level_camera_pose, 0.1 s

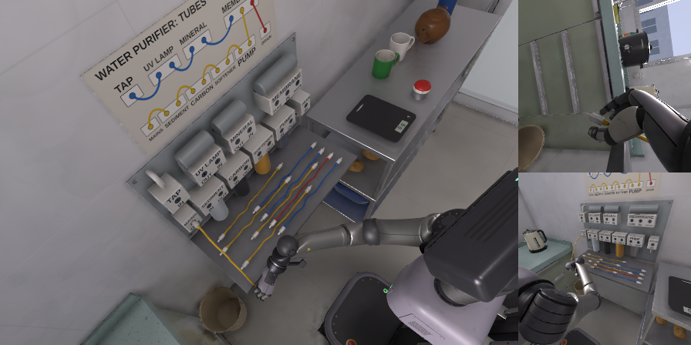R -145 1024 156, -50 86 -7, -27 -23 -93, 15, tips 12 20 104, 13 59 105, 6 37 62, -8 34 55. Base. Camera 1786, -13 85 51, 99 15 0
R464756289450586493473477407015t500500500i500500500m500500500r500500500 B500500500

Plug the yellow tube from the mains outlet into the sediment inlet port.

R464756289450586493473477407012t500504500i500496500
